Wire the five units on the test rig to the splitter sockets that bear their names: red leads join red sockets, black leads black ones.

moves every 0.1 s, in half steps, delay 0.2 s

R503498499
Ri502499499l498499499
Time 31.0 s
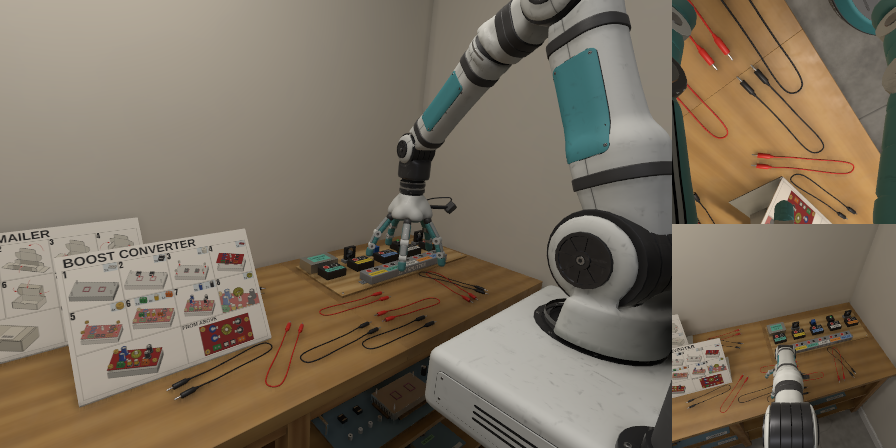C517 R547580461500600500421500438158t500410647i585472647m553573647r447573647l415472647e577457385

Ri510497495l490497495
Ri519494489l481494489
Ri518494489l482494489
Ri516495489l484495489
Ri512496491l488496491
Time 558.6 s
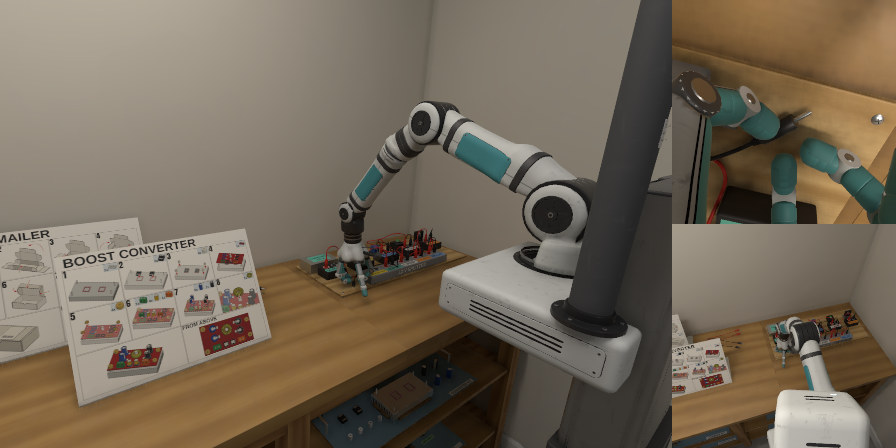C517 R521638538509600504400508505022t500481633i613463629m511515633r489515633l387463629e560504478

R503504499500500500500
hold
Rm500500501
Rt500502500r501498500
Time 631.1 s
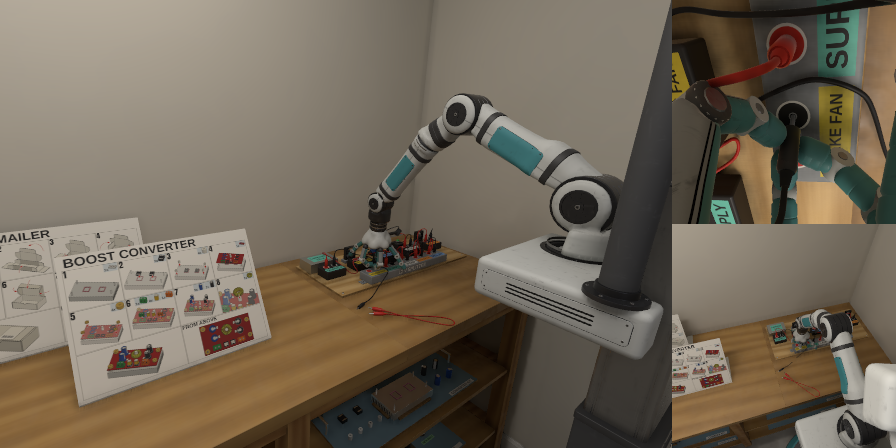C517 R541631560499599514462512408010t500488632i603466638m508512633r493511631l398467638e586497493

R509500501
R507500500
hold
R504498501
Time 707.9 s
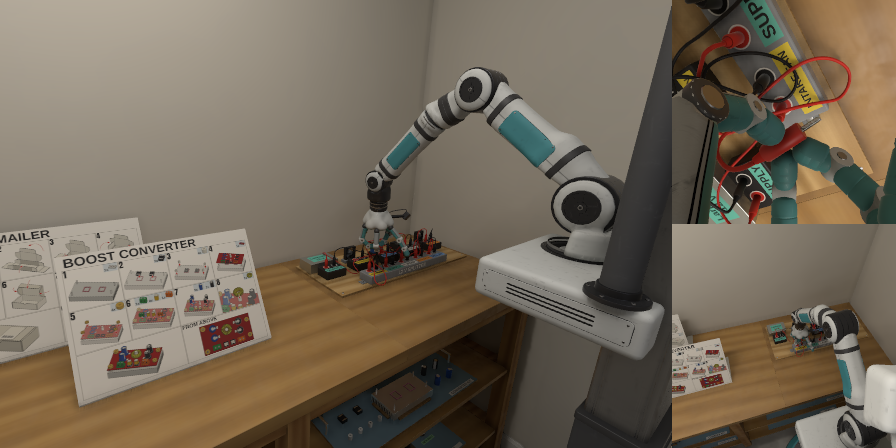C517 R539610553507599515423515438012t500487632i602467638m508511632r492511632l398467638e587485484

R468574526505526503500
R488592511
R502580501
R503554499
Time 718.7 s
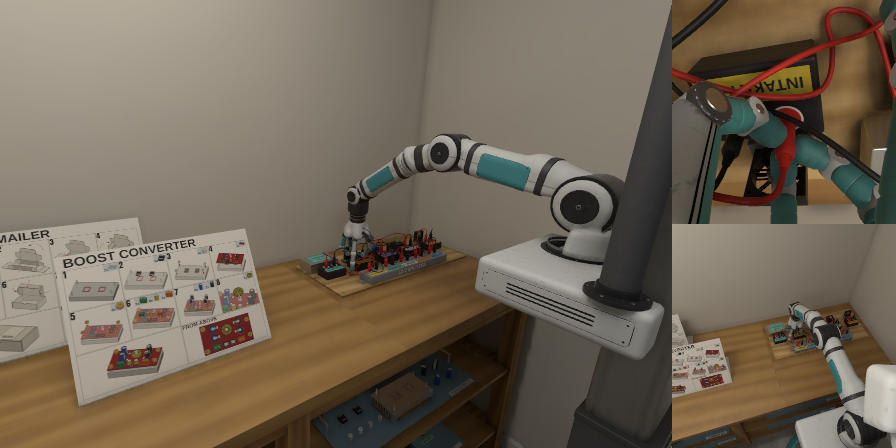C517 R525630581502599515411495546007t500489632i589471645m507509633r494508633l405469643e580522500

hold
R503504499
R503500499
Rt500509492i506498497m494493493r505494493
Rt500500497i515495492m499500497r499501497l490497493
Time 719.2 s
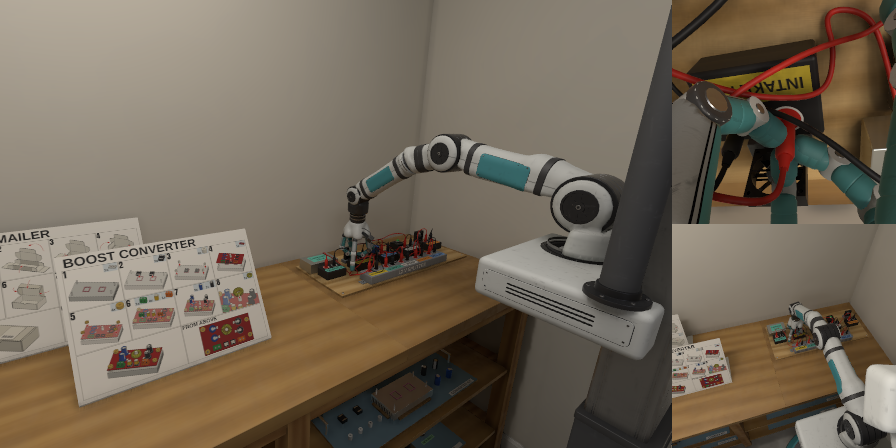C517 R525630581502599515411495546007t500489632i589471645m508509633r494508633l405469643e580522500

Rt500494500i519494488m503505500r496506500l486496489
Rt500493501i516495489m504506501r495507501l486496489
Rt500493502i511496491m504506502
Rt500497501m502503501r498503501
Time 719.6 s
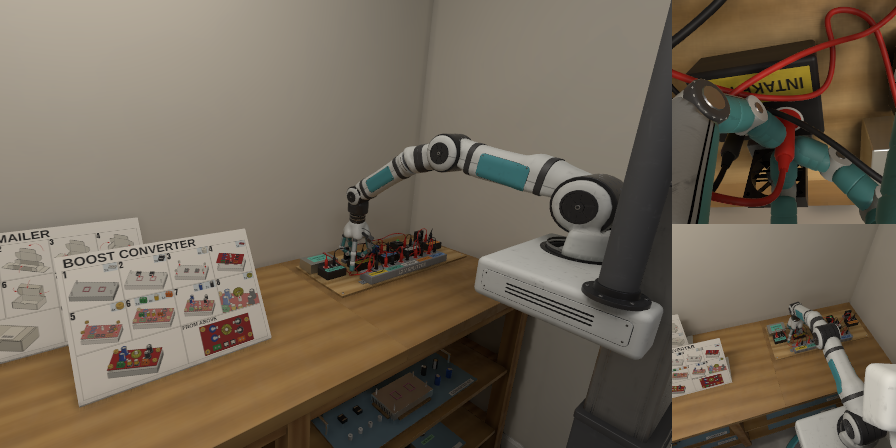C517 R525630581502599515411495546010t500487631i602467638m508510631r492510631l400467640e580522500

Rm500501500l495498496
hold
R504490498l496498496
R504482498l496499497
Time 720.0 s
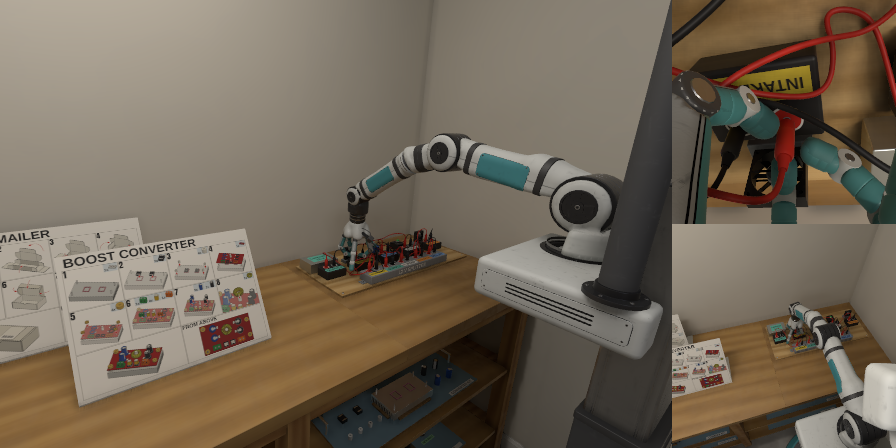C517 R525630581502599515411495546022t500481633i612463630m511515633r489515633l394466636e580521500

R504474498l496499496
R504474498l496499496
R503480499l497499497
hold
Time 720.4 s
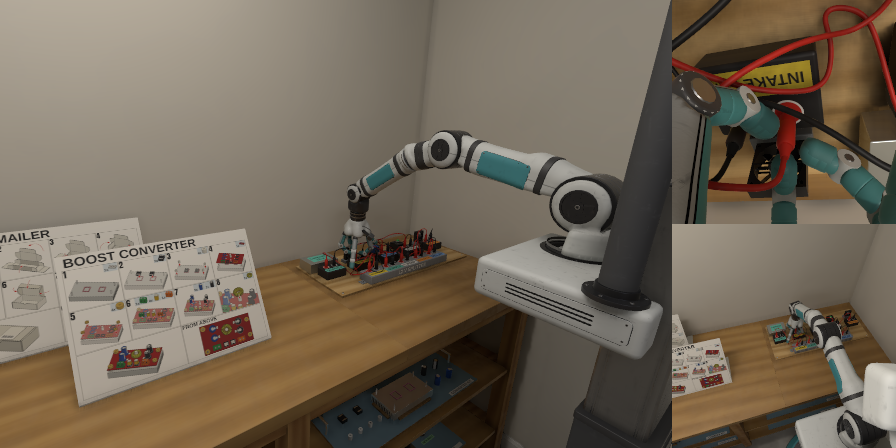C517 R525627581502599515411495546022t500481633i612463629m511516633r489515633l391464632e580519499

hold
hold
hold
R503498495
R503500492t500502500m499498500r501498500
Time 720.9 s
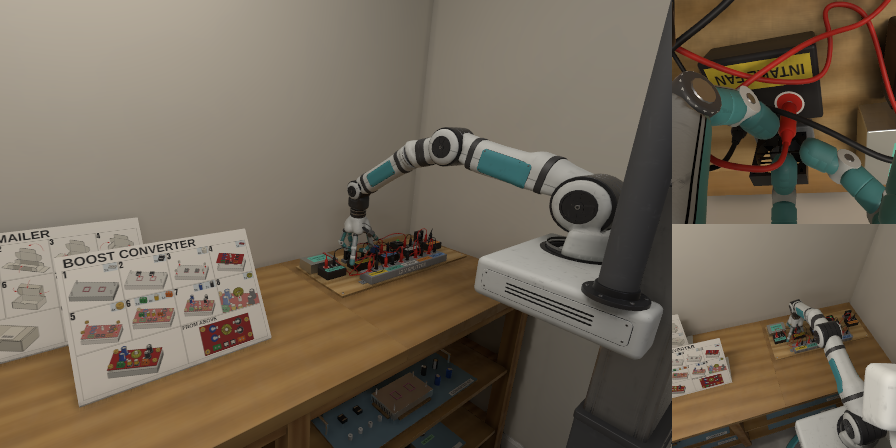C517 R525625581502599515411495546022t500481633i612463629m511516633r489515633l388463629e580517499

Rt500505500m497495500r503496500
Rt500505500r503496500
Rt500505500m497495500r503496500
Rt500505500m497495500r503495500
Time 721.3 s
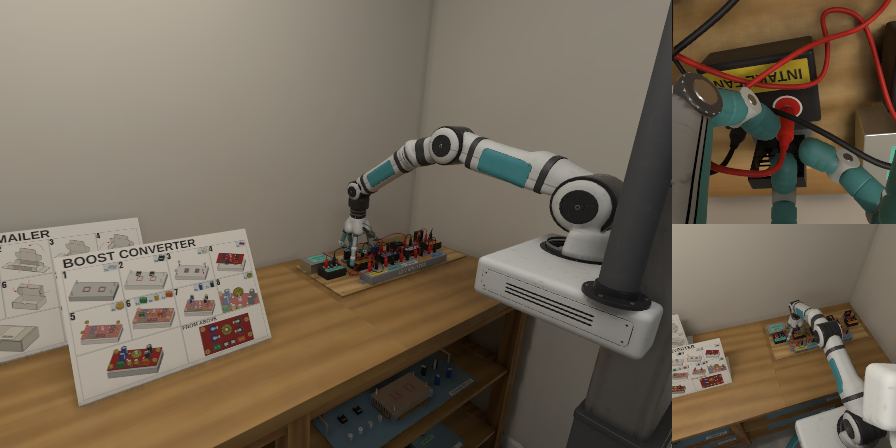C517 R525625580502599515411495546019t500483633i612463629m510514633r490514633l388463629e580517499

Rt500505500m496496500r503495500
Rt500505499m496495499r503495499
Rt500505500m495495501r504495500
Rt500503498m498498497r503498497
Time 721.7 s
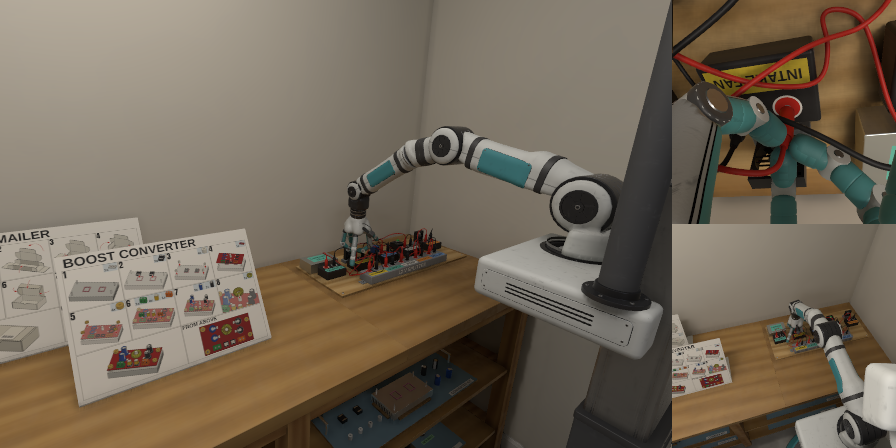C517 R525625580502599515411495546006t500489633i612463629m507508634r493509634l388463629e580517499

R504500501t500508493i497501503m494493493r506493493l504501503
R505506503t500514488i494502505m491489488r509489488l506502505
R502508504t500515488m490487488r510488488l506502505
R503516499i494502505l506502505
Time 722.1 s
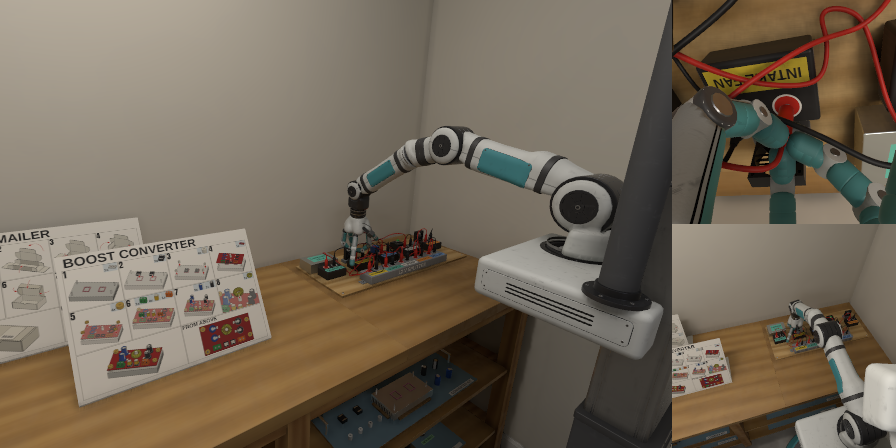C517 R525625580502599515411494546003t500491633i612463630m506507634r493507634l388464630e580517499

R504522498t500515488i494502505l506502505
R506528499i494502505m489488488l506502504
R504528501i494502504l506502504
R504534501i495502504l506502504
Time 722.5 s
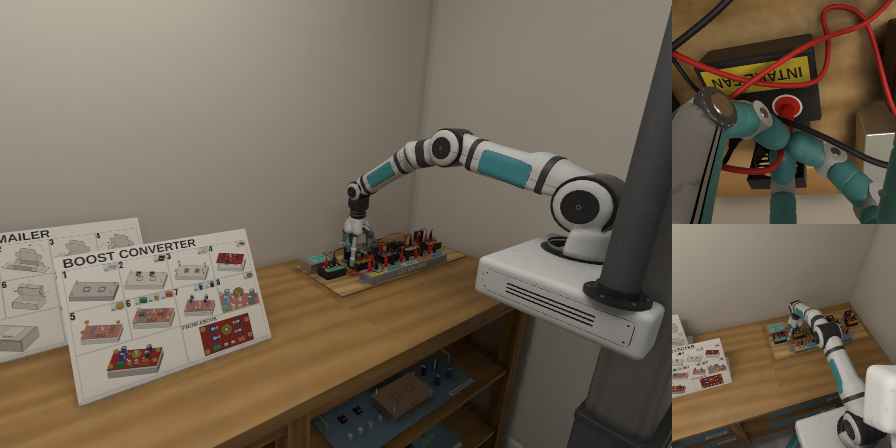C517 R525626580501599515411494546002t500492633i605466636m507506634r494507634l395466636e580519499

R504536501l507502504
Ri496502502l507502504
Ri500501500l507502504
Ri501500499l506502503
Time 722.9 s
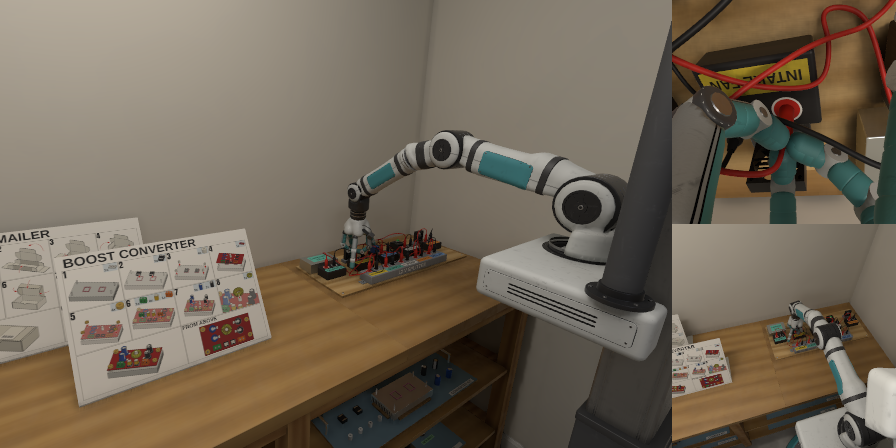C517 R525627580501599516411494546002t500491632i599468640m507506633r494507633l403468641e580520499

R504532501
R504518501
R504506501m490489490
R502502501t500509492i507497495m493494493r506493492l494498497
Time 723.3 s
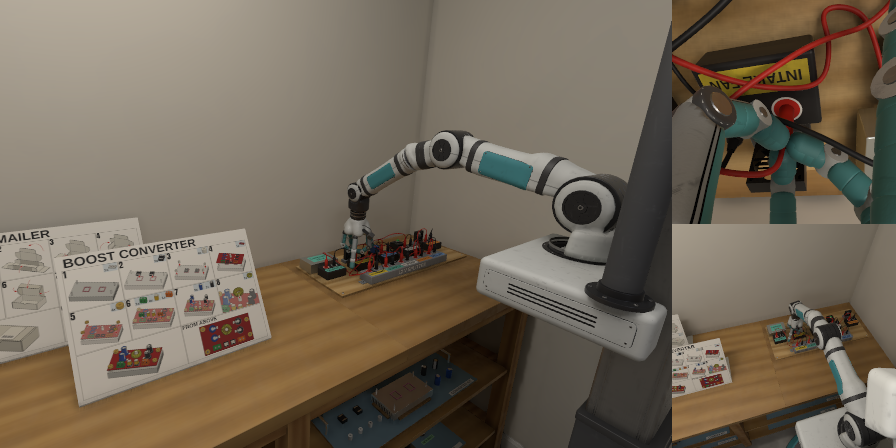C517 R525627580501599516411494546002t500491632i595470643m507506633r494507633l410471645e580520499

R501498503t500497497i514495490m500503497r499502496l487496492
R501494503t500489500i512496491m504509499r495508499l482494489
R502488501t500499500i515495488m499502500r500501500
R504482498t500498502m502503502r499502502l490497492
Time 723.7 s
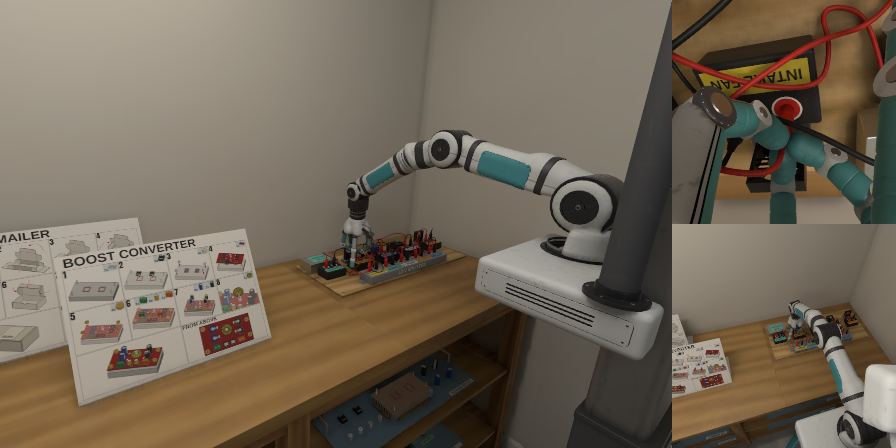C517 R525627581502599514411495546003t500491632i599468641m507506632r494507633l406469642e580519499

R504478498t500498500m502503501r498503500l493498494
R503466499t500492500i504499496m505506500r496506500
R503456499t500490500i503499497m506509500r494509500
R503450499t500489500m507510500r493510500
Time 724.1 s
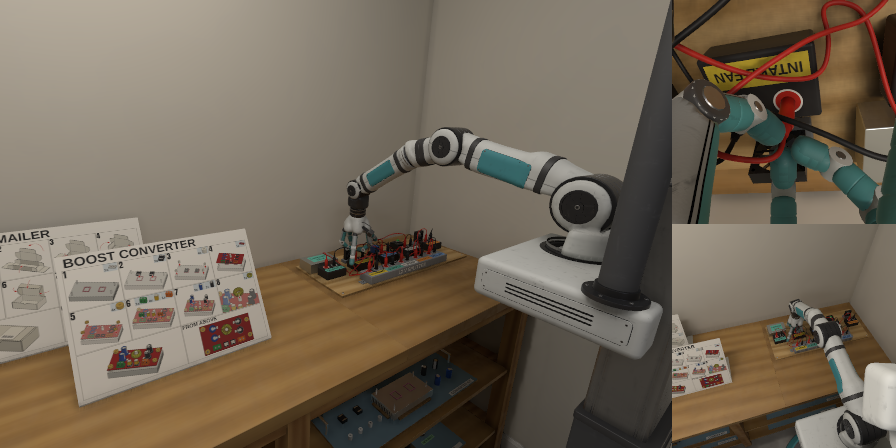C517 R525624581502599515411495546011t500486633i611464631m508511632r492511633l391464632e580517499

R501452498t500489500m507510500r493510500
R501462498t500490501m506508501r494508501
R503476499m504506502
R503488499
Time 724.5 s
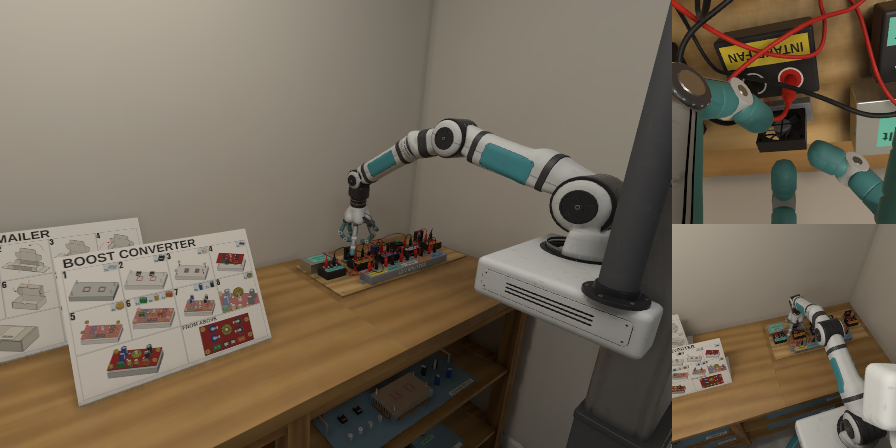C517 R524614581502599515411494546037t500473633i611464630m515521632r485521632l387463629e581511498

hold
hold
hold
R508484491t500497504m502502503r498503504
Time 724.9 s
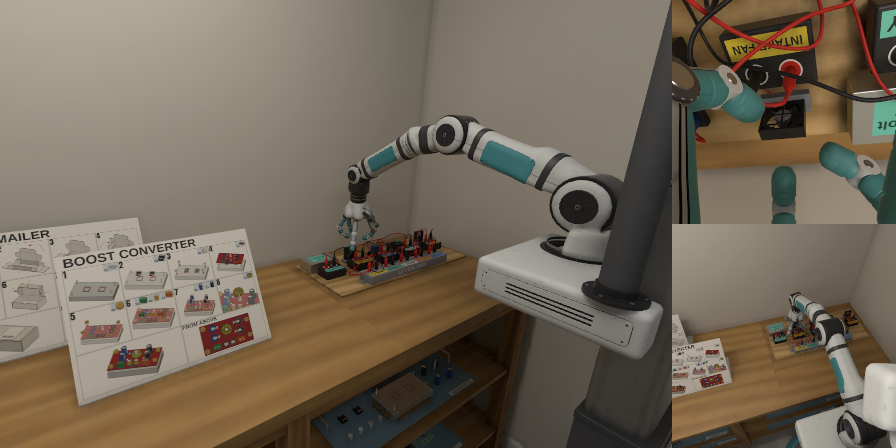C517 R524611581502599515411495546050t500467634i612464630m519527634r481526633l387463629e582510497

R518466481t500493508m504505507r496506508
R530444463t500491511m505507511r496506510
R544432445m504506509r496506509
R557438427
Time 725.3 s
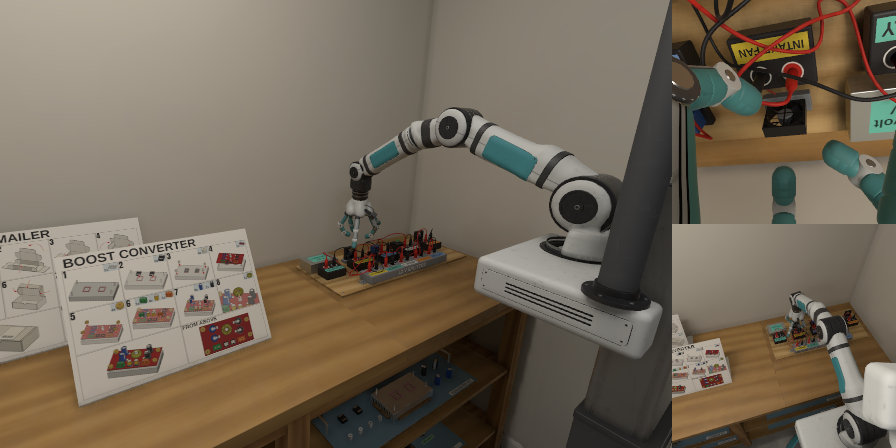C517 R526607578502599515411495546059t500462639i612464630m522530639r478530639l387463629e583505496

R567456415
R573468407
R575474404
R576476402
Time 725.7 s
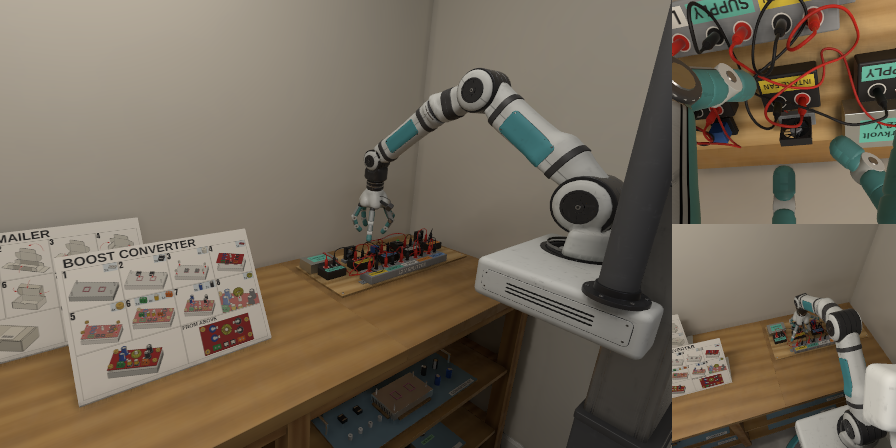C517 R539595562501599515411494546070t500458645i612464630m525535646r475535646l387463629e591483485

R575476404
R575474404
R575474404
R574476405
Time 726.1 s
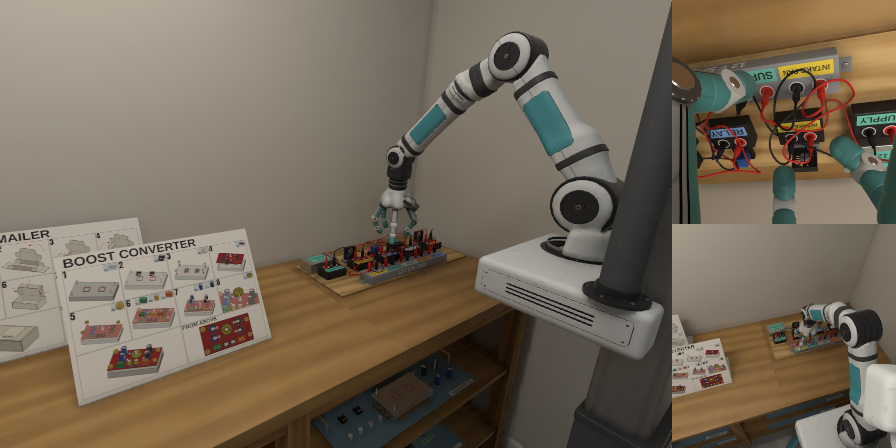C517 R554590542501599516411494546070t500458645i612464630m525535646r475535646l387463629e602466471

R567478412
R552482434
R534488458
R518494481
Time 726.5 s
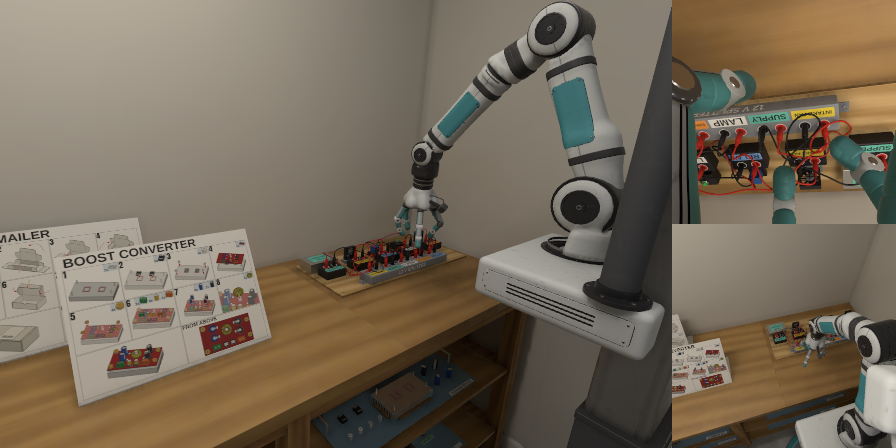C517 R569585523501599516411494546070t500458645i612464630m525535646r475535646l387463629e614456455

hold
hold
R502500501
hold
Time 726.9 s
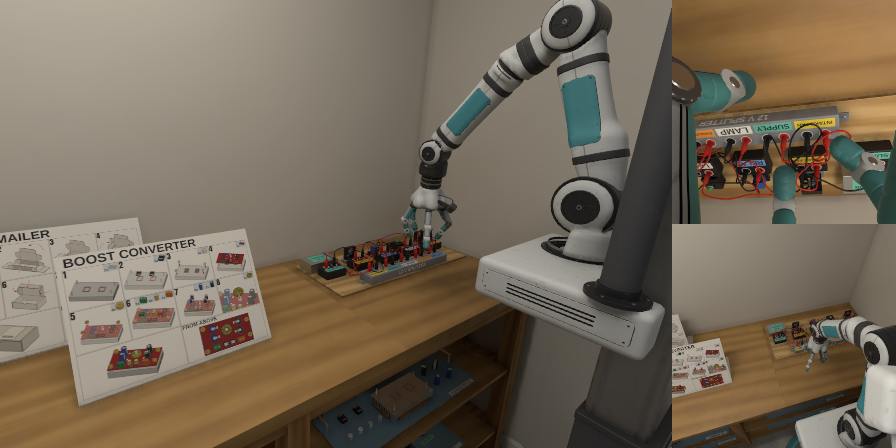C517 R572584519501599515411494546070t500458645i612464630m525535646r475535646l387463629e618454450

hold
hold
hold
hold
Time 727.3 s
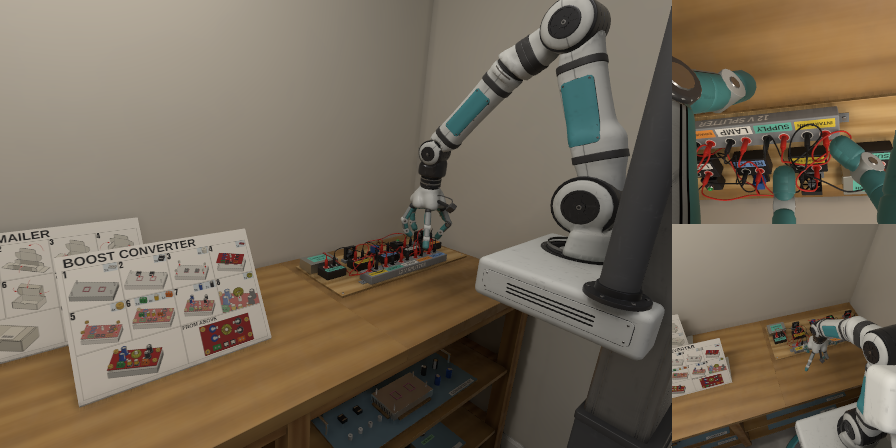C517 R572584519502599515411495546070t500458645i612464630m525535646r475535646l387463629e618454451

hold
hold
hold
hold
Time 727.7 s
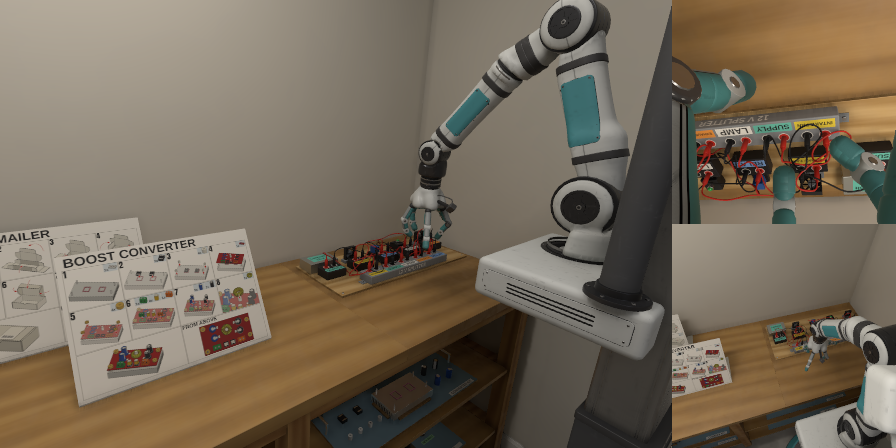C517 R572584519502599515411495546070t500458645i612464630m525535646r475535646l387463629e618454451

done
